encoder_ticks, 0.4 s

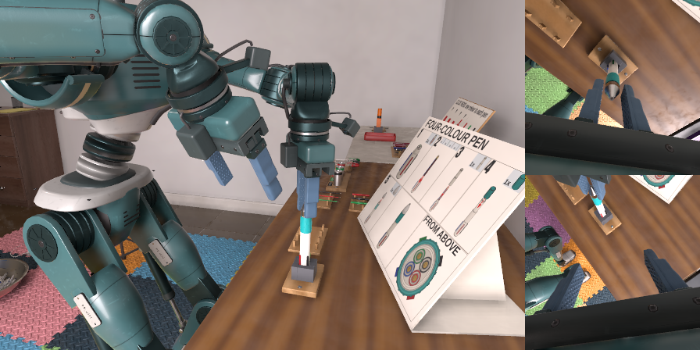R joints 95 81 -94 120 -74 64 150, 409 -267 233, 22 46 -86, 91 -42 0, 80. L joints 76 -9 -79 63 -109 97 101, 462 -111 145, -1 2 -100, 51 -86 -2, 25. Torso joints 388. Base. Camera 569 -702 377, -29 91 -28, 95 30 -1
3129,2973,983,3409,1204,2775,3756,80,2907,1944,1153,2769,808,3147,3198,25,388,0,0,2048

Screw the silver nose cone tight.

3130,2973,984,3409,1205,2776,3756,80,2887,1938,1184,2768,773,3170,3481,14,387,0,0,2048
